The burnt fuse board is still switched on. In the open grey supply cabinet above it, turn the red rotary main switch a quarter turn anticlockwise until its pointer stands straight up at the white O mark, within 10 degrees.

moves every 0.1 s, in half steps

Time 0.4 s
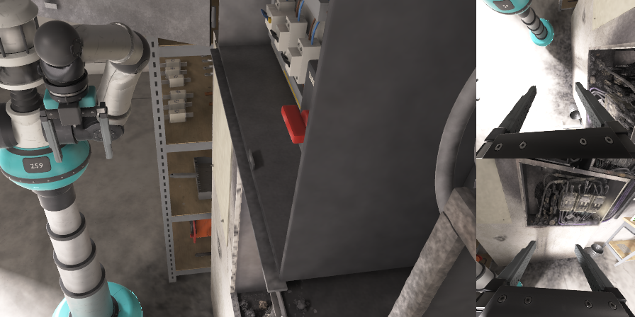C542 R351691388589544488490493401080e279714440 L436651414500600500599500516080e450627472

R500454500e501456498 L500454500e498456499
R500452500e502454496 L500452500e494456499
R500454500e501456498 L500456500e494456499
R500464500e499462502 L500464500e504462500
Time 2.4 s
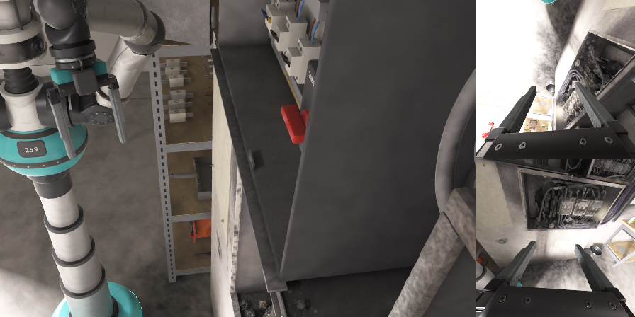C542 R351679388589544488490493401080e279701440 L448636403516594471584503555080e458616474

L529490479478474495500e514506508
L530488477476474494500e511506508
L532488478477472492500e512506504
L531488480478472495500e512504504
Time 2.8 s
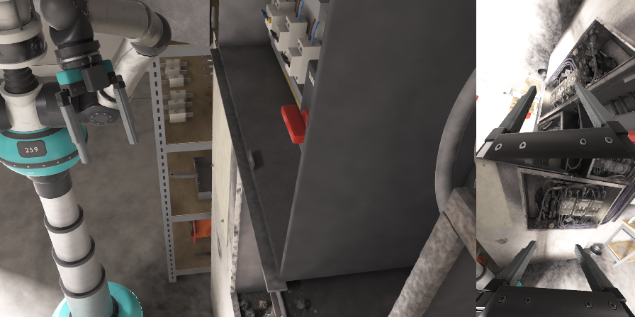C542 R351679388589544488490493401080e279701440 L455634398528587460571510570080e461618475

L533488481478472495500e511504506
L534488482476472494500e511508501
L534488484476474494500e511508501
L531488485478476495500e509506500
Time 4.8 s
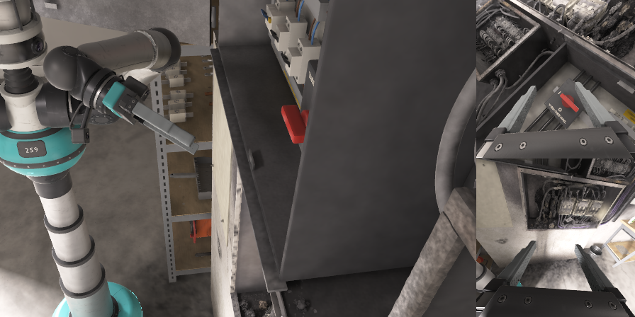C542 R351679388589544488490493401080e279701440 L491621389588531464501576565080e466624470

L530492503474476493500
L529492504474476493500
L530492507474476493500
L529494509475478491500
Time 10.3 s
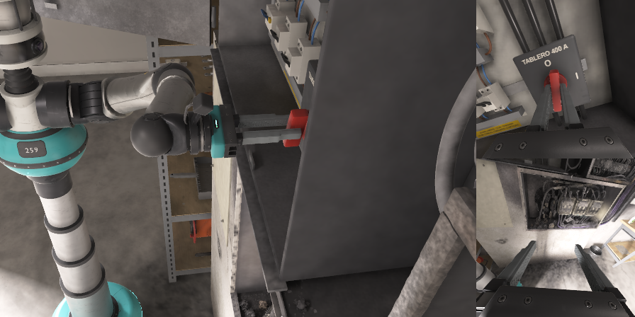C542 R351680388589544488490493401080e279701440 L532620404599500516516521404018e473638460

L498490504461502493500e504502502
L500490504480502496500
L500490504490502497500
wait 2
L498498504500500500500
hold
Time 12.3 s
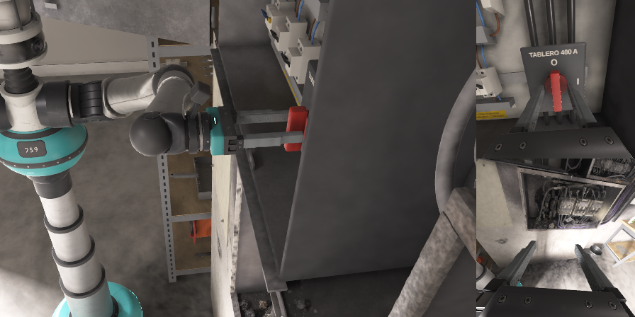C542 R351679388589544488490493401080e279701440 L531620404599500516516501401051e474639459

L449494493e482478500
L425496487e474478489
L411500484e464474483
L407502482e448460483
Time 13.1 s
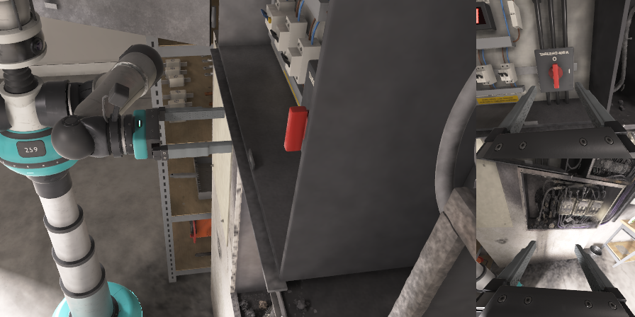C542 R351679388589544488490493401080e279701440 L502619399599499515515500401079e458626456

hold
hold
hold
hold
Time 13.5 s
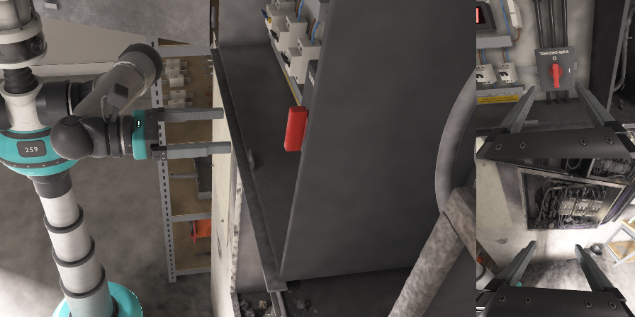C542 R351679388589544488490493401080e279701440 L502619399599500515515500401079e458626456

hold
hold
hold
hold
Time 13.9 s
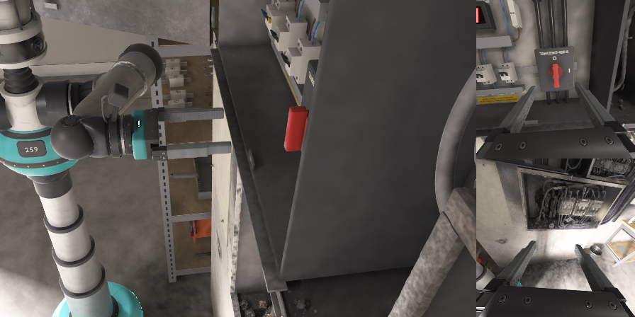C542 R351679388589544488490493401080e279701440 L502619399599500515515500401079e458626456

hold
hold
hold
hold
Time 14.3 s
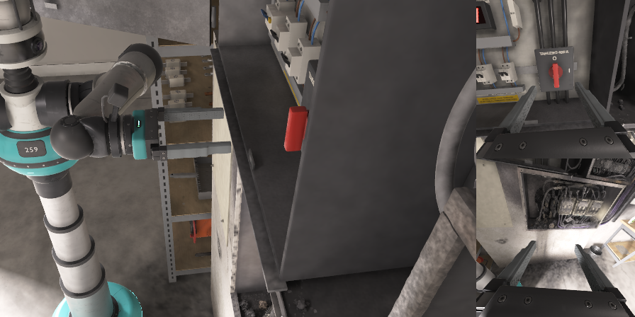C542 R351679388589544488490493401080e279701440 L502619399599500515515500401079e458626456

done
